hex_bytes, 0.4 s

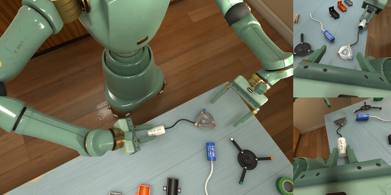R 23 681 152, 82 51 26, 30 0 -95, 29. L 278 630 211, -58 66 -48, -59 6 80, 96. Camera 725, 1 92 39, 100 -1 0

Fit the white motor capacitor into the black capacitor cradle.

800800800800800800D3C83F8FE9D26505A2914209
